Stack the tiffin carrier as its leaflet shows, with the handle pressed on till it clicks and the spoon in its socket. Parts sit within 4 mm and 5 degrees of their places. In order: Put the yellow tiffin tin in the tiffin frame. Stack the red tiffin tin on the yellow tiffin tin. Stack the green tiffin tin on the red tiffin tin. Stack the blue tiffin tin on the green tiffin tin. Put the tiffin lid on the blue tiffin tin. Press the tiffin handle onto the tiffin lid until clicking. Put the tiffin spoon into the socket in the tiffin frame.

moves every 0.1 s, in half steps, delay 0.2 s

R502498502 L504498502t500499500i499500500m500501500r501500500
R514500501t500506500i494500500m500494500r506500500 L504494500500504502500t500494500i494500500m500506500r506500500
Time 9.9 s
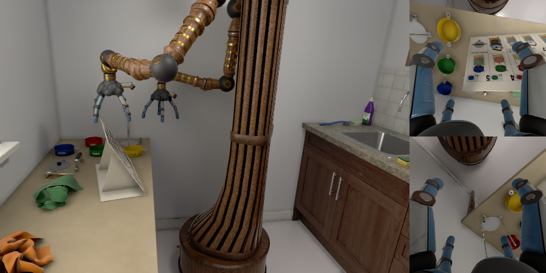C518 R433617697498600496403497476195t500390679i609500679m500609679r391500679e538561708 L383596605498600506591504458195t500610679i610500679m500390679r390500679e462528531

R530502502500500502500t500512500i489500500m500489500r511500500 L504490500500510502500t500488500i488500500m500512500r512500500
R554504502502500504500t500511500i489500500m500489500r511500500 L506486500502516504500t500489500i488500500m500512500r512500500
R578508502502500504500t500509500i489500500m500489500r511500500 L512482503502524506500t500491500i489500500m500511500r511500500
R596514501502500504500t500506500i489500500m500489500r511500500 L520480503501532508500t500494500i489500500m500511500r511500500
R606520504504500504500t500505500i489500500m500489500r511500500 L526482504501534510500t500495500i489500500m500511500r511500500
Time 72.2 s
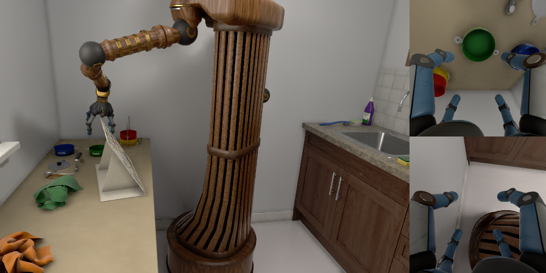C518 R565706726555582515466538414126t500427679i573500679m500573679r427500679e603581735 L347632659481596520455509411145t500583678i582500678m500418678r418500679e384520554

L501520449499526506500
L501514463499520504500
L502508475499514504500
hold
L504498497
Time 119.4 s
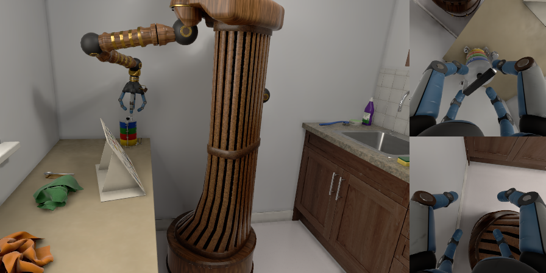C518 R565707726555582515466538414126t500427679i573500679m500573679r427500679e603581735 L387608699491600498516500401098t500559679i543500676m500440679r457500676e365510604

Lt500485497i493500498m500522495r508500498
L502498498t500485496i493500498
Lt500486497i498500499m500520495r502500499
Lt500489498i504500501m500516497r496500501
L496498501t500492498i509500502m500512497r492500502
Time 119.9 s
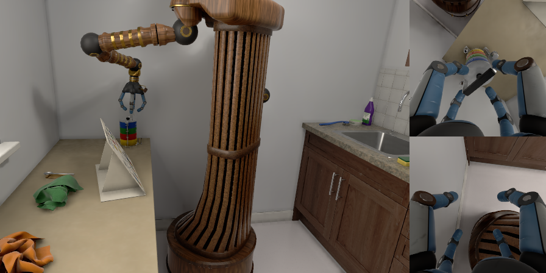C518 R565707726555582515466538414126t500427679i573500679m500573679r427500679e603581735 L386608699491600498516500401098t500558679i540500675m500440679r460500675e365510603

L487500505t500493498i509500502m500511498r491500502
L475502509500500502500e498492513
L470502512498502502500t500490498i499500500m500515497r501500500
L474504511t500485496i490500497m500523494r510500497
L485512507500500502500t500478494i481500493m500532490r519500493
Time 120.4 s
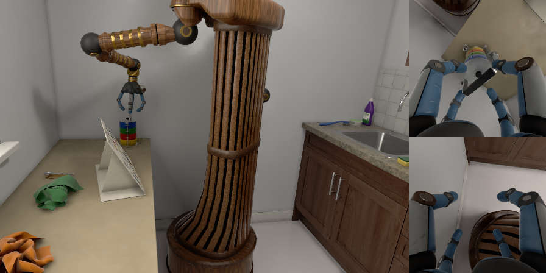C518 R565707726555582515466538414126t500427679i573500679m500573679r427500679e603581735 L384608700491600498516500401099t500559679i547500677m500440679r453500677e365510604

L496516501t500477494i482500494m500534490r518500494
L502516498t500479494i491500497m500530491r509500497
L502512498t500483496i503500502m500525494r497500502
Lt500487498i511500505m500520496r488500505
Lt500490498i514500505m500516497r486500505
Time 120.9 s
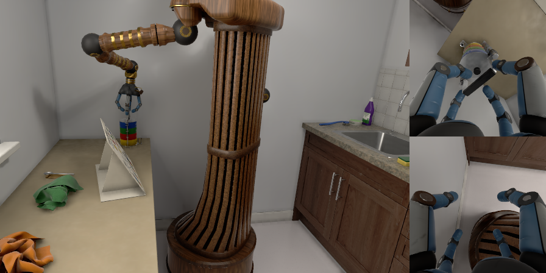C518 R565707727555582515466538414126t500427679i573500679m500573679r427500679e603581735 L379612702490599498515499401097t500558679i530500671m500441679r471500671e365511606

Lt500491499i513500504m500513498r487500504
Lt500493498i510500502m500511498r490500502
Lt500485496i496500498m500521495r504500498
Lt500474492i478500491m500537488r522500491
Lt500463486i463500482m500552478r537500482
